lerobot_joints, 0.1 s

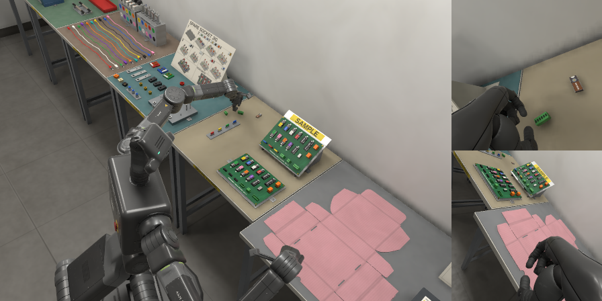R joints 42 82 -8 105 106 -85 -24, 412 -400 152, 0 0 -100, 71 71 0, 5, tips 18 32 107, 18 61 108, 7 44 75, -10 40 66, -21 39 59. L joints 108 47 -119 43 83 -54 49, 658 572 37, 0 0 -100, -70 -71 0, 8, tips 17 -30 107, 18 -64 108, 7 -43 74, -10 -41 66, -21 -39 60. Torso joints 217. Base. Camera -55 -916 1346, 29 65 -70, 93 -36 5
{"right_j1.pos": 42.4, "right_j2.pos": 81.7, "right_j3.pos": -8.0, "right_j4.pos": 104.6, "right_j5.pos": 106.3, "right_j6.pos": -84.9, "right_j7.pos": -23.7, "right_grip.pos": 5, "right_thumb_x.pos": 17.7, "right_thumb_y.pos": 32.4, "right_thumb_z.pos": 106.6, "right_index_x.pos": 18.1, "right_index_y.pos": 61.4, "right_index_z.pos": 107.9, "right_middle_x.pos": 6.5, "right_middle_y.pos": 43.8, "right_middle_z.pos": 74.7, "right_ring_x.pos": -9.8, "right_ring_y.pos": 40.3, "right_ring_z.pos": 66.0, "right_little_x.pos": -21.4, "right_little_y.pos": 39.2, "right_little_z.pos": 59.4, "left_j1.pos": 108.1, "left_j2.pos": 47.1, "left_j3.pos": -119.2, "left_j4.pos": 43.2, "left_j5.pos": 83.4, "left_j6.pos": -54.1, "left_j7.pos": 48.8, "left_grip.pos": 9, "left_thumb_x.pos": 17.3, "left_thumb_y.pos": -30.2, "left_thumb_z.pos": 106.6, "left_index_x.pos": 17.7, "left_index_y.pos": -63.8, "left_index_z.pos": 107.9, "left_middle_x.pos": 6.7, "left_middle_y.pos": -43.0, "left_middle_z.pos": 73.8, "left_ring_x.pos": -10.3, "left_ring_y.pos": -40.5, "left_ring_z.pos": 66.3, "left_little_x.pos": -21.5, "left_little_y.pos": -38.7, "left_little_z.pos": 59.7, "t1.pos": 216.7, "forward.pos": 0.0, "left.pos": 0.0, "turn_left.pos": 0.0}

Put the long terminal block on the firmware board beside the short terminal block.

{"right_j1.pos": 42.5, "right_j2.pos": 81.6, "right_j3.pos": -8.0, "right_j4.pos": 104.6, "right_j5.pos": 106.2, "right_j6.pos": -85.0, "right_j7.pos": -23.7, "right_grip.pos": 6, "right_thumb_x.pos": 17.8, "right_thumb_y.pos": 32.2, "right_thumb_z.pos": 106.5, "right_index_x.pos": 18.1, "right_index_y.pos": 61.4, "right_index_z.pos": 107.7, "right_middle_x.pos": 5.7, "right_middle_y.pos": 43.1, "right_middle_z.pos": 74.6, "right_ring_x.pos": -9.8, "right_ring_y.pos": 39.7, "right_ring_z.pos": 66.6, "right_little_x.pos": -21.5, "right_little_y.pos": 38.8, "right_little_z.pos": 59.2, "left_j1.pos": 105.9, "left_j2.pos": 45.0, "left_j3.pos": -118.5, "left_j4.pos": 40.1, "left_j5.pos": 84.2, "left_j6.pos": -53.3, "left_j7.pos": 48.3, "left_grip.pos": 9, "left_thumb_x.pos": 17.3, "left_thumb_y.pos": -30.5, "left_thumb_z.pos": 106.5, "left_index_x.pos": 17.1, "left_index_y.pos": -63.7, "left_index_z.pos": 107.7, "left_middle_x.pos": 6.6, "left_middle_y.pos": -43.0, "left_middle_z.pos": 73.8, "left_ring_x.pos": -10.3, "left_ring_y.pos": -40.5, "left_ring_z.pos": 66.4, "left_little_x.pos": -20.9, "left_little_y.pos": -38.8, "left_little_z.pos": 59.1, "t1.pos": 216.7, "forward.pos": 0.0, "left.pos": 0.0, "turn_left.pos": 0.0}
